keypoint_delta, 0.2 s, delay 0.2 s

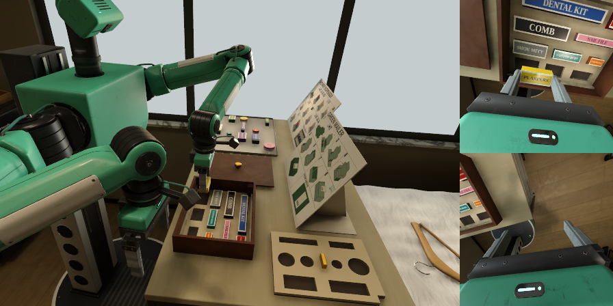R -134 435 390, 1 100 0, -19 0 -98, 110. L -58 540 757, 1 100 1, -9 1 -100, 62. Base. Camera 1469, 2 49 87, 100 -4 0

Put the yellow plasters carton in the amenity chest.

R500500500 L481499400500500503500501493 B500500500
